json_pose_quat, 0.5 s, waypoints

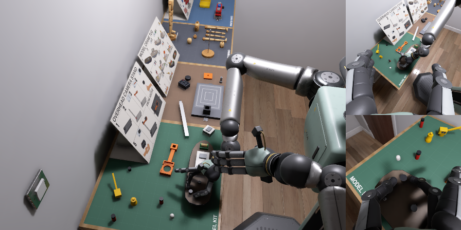R 514 70 78, 53 50 -68, 72 -70 5, 28, tips 0 -23 145, 23 101 131, 0 22 147, -23 100 131. L 390 159 460, 48 -60 -64, -83 -55 -11, 126, tips 0 76 145, 23 -74 147, 0 -74 147, -23 -74 147. Base. Camera 491 733 1188, 11 -69 -72, -98 -17 1
{"right": {"position": [0.514, 0.070, 0.078], "rotation": [0.135, -0.840, -0.366, -0.376], "gripper": 0.028, "thumb": [0.000, -0.023, 0.145], "index": [0.023, 0.101, 0.131], "middle": [0.000, 0.022, 0.147], "ring": [-0.023, 0.100, 0.131]}, "left": {"position": [0.390, 0.159, 0.460], "rotation": [0.155, 0.787, -0.447, 0.395], "gripper": 0.126, "thumb": [0.000, 0.076, 0.145], "index": [0.023, -0.074, 0.147], "middle": [0.000, -0.074, 0.147], "ring": [-0.023, -0.074, 0.147]}, "base": [0.000, 0.000, 0.000]}

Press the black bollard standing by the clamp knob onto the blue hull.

{"right": {"position": [0.515, 0.070, 0.086], "rotation": [0.133, -0.841, -0.366, -0.374], "index": [0.023, 0.102, 0.130], "ring": [-0.023, 0.102, 0.129]}, "left": {"position": [0.390, 0.158, 0.460], "rotation": [0.154, 0.788, -0.447, 0.395]}, "base": [0.000, 0.001, 0.000]}
